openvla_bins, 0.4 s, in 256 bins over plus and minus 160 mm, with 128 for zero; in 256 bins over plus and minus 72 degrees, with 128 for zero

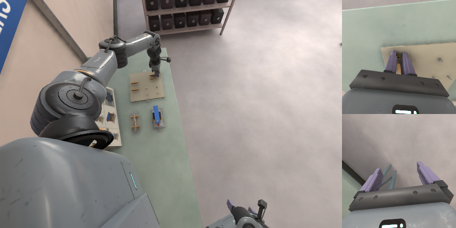R 341 462 658, 9 16 98, 94 30 -13, 94. L -101 -301 990, 0 36 93, -9 93 -36, 17. Base. Head 62 69. Camera 833, 0 -36 -93

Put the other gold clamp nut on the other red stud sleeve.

128 128 128 128 128 128 255 128 127 125 128 128 128 18 128 128 128 128 128
